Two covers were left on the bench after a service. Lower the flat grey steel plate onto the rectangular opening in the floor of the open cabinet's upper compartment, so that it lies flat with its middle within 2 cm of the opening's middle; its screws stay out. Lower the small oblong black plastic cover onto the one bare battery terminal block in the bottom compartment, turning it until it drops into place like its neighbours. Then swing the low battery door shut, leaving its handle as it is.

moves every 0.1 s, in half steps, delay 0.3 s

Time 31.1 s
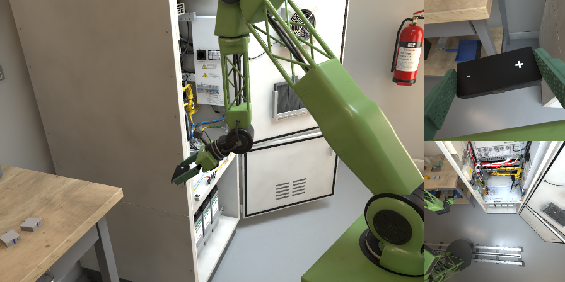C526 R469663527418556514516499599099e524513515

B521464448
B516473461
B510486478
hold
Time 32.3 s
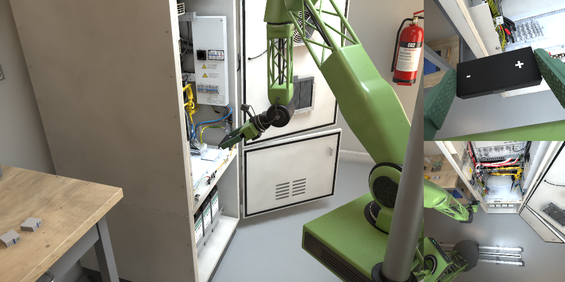C526 R507664577423556530536500593099e558513554

R491606547
R495598541
R495600541
R493604542
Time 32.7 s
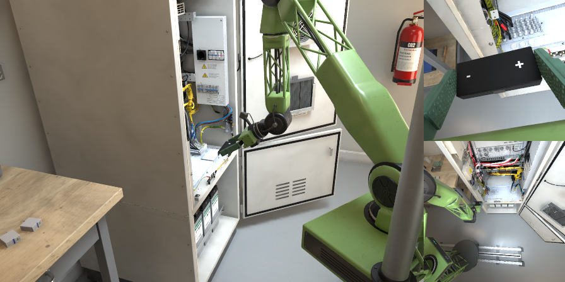C526 R506679584422556530536500593099e554528566

R495600541500502500500
R493600542
R493602542
R493600542
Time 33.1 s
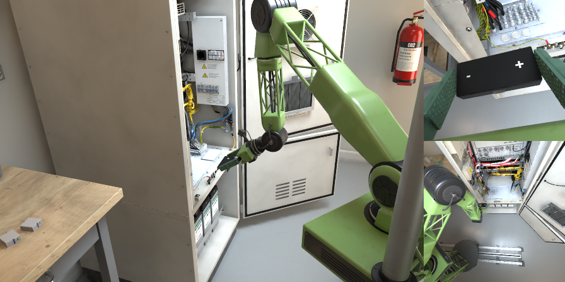C526 R504701593423555530536500593099e550551581

R496600543
R496600543
R495600541
R493600542
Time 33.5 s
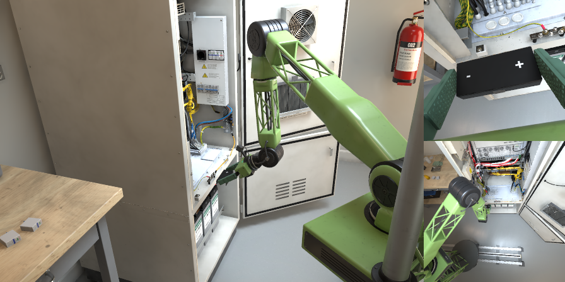C526 R503724603423556530536500593099e548573591

R493600542
R493600542
R493600542500502500500
R495600541
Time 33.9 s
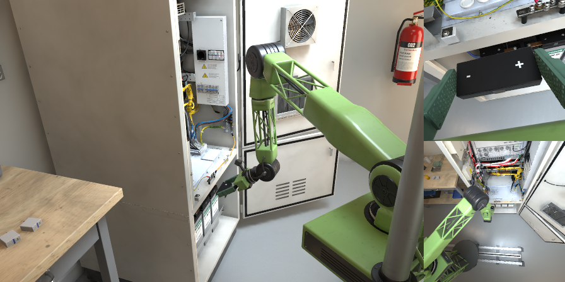C526 R501746612423556530536500593099e548596598

R495600541
R493600542
R488598544
R481594544
